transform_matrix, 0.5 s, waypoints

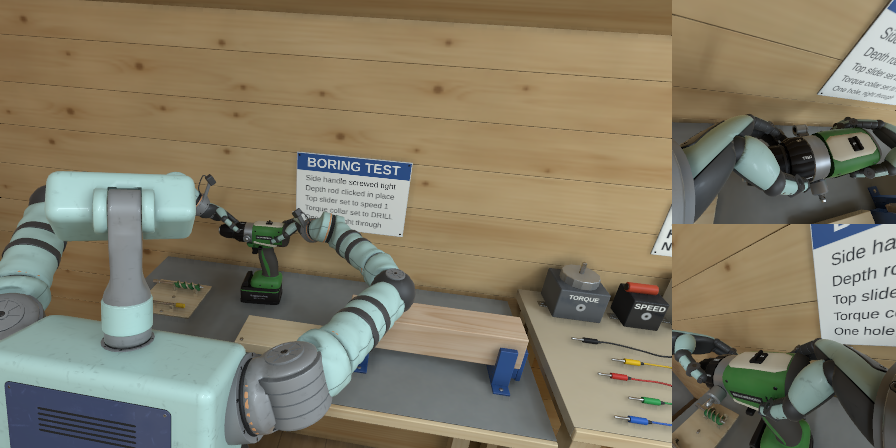R 684 -33 218, -10 84 -53, 99 11 0, 53, tips 13 8 104, 18 74 105, 4 74 105. L 676 72 225, -18 -83 -52, -87 -11 48, 48, tips 13 -8 105, 18 -70 105, 3 -68 105. Base. Camera -346 -344 776, 89 12 -43, 16 -99 5
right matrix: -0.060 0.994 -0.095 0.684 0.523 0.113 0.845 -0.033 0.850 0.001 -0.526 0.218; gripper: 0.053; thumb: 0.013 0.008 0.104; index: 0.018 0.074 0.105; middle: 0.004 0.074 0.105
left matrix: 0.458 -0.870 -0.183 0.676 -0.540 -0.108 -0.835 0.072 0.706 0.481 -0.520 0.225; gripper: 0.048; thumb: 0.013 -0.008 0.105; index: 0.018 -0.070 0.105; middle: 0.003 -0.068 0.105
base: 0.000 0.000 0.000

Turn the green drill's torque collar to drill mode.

right matrix: -0.061 0.993 -0.097 0.685 0.523 0.115 0.844 -0.035 0.850 0.001 -0.527 0.215; gripper: 0.038; thumb: 0.010 0.044 0.094; index: 0.017 0.048 0.101; middle: 0.004 0.059 0.102
left matrix: 0.557 -0.788 -0.264 0.678 -0.530 -0.093 -0.843 0.075 0.639 0.609 -0.470 0.227; gripper: 0.034; thumb: 0.014 -0.017 0.105; index: 0.017 -0.064 0.105; middle: 0.003 -0.065 0.105
